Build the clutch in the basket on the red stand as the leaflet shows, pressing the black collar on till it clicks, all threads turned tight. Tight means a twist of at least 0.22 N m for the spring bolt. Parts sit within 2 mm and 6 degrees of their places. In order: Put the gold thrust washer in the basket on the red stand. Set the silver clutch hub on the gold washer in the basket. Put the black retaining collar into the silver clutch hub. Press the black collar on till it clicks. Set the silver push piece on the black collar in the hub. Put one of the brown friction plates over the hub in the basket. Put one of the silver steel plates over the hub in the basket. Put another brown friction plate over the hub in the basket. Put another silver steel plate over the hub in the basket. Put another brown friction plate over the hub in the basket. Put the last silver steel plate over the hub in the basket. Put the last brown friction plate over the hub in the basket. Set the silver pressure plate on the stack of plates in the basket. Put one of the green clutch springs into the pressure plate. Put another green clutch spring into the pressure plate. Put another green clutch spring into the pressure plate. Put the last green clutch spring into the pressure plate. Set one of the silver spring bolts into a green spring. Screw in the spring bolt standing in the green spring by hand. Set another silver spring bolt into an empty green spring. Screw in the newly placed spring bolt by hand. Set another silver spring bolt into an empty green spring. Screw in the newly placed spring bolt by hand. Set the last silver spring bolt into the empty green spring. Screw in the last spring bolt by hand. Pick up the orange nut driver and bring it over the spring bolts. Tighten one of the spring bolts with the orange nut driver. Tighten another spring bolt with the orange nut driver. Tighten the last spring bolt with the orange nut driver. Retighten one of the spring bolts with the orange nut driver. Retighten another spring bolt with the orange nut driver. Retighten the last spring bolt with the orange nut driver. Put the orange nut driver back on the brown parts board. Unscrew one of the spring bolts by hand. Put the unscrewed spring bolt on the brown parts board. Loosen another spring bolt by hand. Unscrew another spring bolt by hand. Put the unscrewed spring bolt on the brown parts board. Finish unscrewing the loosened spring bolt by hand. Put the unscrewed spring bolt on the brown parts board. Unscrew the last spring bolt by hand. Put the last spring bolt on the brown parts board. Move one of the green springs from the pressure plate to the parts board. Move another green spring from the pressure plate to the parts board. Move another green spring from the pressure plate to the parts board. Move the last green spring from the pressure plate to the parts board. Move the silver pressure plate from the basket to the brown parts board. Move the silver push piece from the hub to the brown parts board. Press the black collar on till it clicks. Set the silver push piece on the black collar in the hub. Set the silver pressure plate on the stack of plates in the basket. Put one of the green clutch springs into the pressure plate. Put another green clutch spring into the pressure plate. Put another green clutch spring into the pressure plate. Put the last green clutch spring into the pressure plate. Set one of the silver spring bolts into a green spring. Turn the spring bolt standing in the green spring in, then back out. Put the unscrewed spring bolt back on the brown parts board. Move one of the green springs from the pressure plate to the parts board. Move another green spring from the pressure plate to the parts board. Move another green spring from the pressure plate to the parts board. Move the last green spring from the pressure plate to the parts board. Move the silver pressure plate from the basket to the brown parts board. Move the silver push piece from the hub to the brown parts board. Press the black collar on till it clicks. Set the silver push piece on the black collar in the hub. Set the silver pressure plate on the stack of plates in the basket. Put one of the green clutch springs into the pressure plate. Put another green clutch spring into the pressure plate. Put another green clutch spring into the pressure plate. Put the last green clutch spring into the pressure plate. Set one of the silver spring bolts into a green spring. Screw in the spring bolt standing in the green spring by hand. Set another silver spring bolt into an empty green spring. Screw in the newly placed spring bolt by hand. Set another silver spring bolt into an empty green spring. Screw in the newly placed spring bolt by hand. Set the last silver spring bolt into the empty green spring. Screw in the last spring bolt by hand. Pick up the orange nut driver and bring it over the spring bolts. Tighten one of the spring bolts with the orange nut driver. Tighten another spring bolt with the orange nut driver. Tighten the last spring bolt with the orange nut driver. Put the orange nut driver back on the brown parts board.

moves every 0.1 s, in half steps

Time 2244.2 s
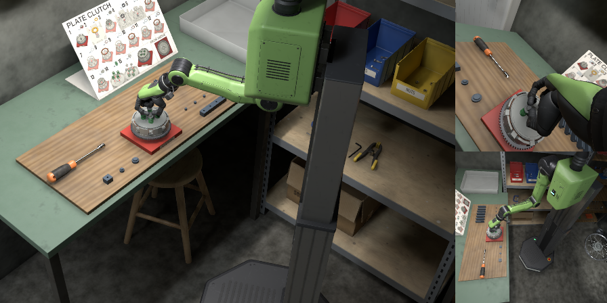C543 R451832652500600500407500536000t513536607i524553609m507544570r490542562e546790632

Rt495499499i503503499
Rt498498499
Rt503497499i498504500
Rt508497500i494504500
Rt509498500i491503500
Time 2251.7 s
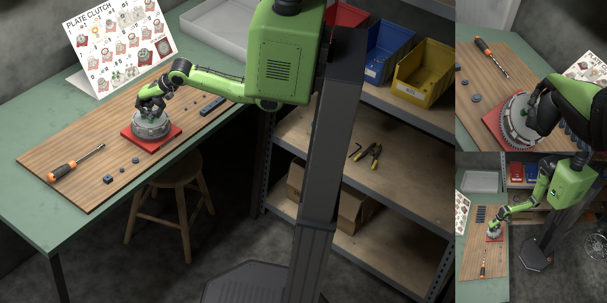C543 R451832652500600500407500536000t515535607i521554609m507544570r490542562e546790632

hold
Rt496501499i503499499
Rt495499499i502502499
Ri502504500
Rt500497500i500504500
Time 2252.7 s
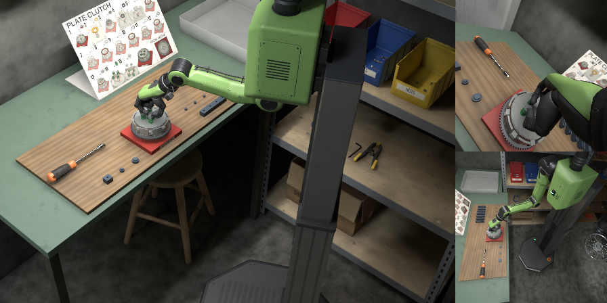C543 R451832652500600500407500536004t519532606i519559608m507544570r490542562e546790632

Rt500509498i501490497
Rt498508498i501490497
hold
Ri502492496
Rt499508496
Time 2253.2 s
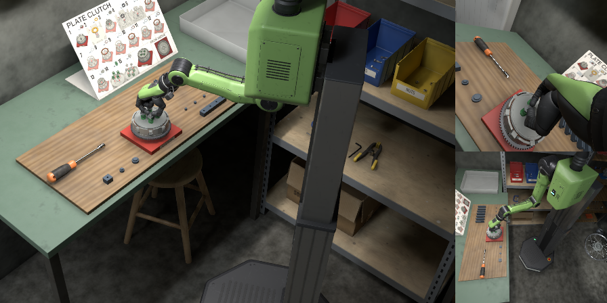C543 R451832652500600500407500536000t517535607i519554609m507544570r490542562e546790632

Rt499509496
Rt499509496i502492496
Rt499509496
Rt499510496
Ri498491495
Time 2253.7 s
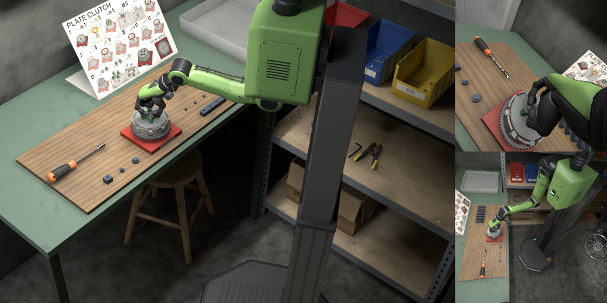C543 R451832652500600500407500536000t514536607i524554609m507544570r490542562e546790632

Rt502508497i498493496
Rt500504497i499496497
Rt497500499i502501499
Rt496499499i503503500
Rt498498499i501504500
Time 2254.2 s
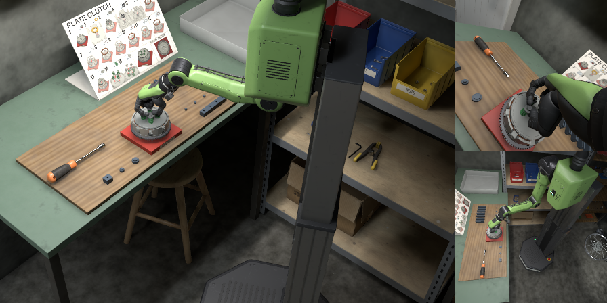C543 R451832652500600500407500536000t510536606i527554608m507544570r490542562e546790632

Rt503497499i498505500
Rt507497500i494504500
Rt508498500i493503500
Rt499500500i501500500
Rt501499501i499502500m500499503r500499502
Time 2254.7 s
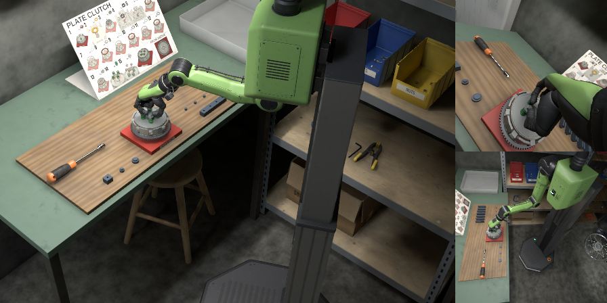C543 R451832652500600500407500536004t516533606i521560608m507544570r490542562e546790632

Rt501499501i497503500m499499505r500498504
Rt503500501i495502500
Rt501501500i497500500
hold
hold
hold
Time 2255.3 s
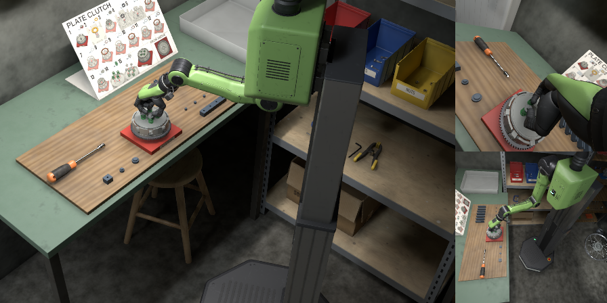C543 R451832652500600500407500536004t517533606i518561608m506543574r490540566e546790632

hold
Rt500504500i500494500
hold
Ri501494499
Rt500498500i501494499
Rt500499499i500498499
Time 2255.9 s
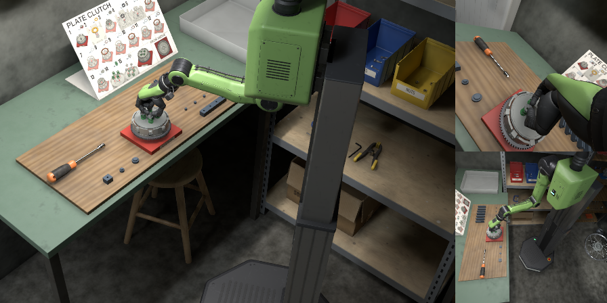C543 R451832652500600500407500536000t517534607i519555609m506543574r490540566e546790632

Rt501502498i501496498m500500498r500500499
Rt501506497i501495497m500500497r500500497
Rt501506497i501495497m500500497
Rt501507497i501493497m500500497r500500497
Ri501493496m500500497r500500497
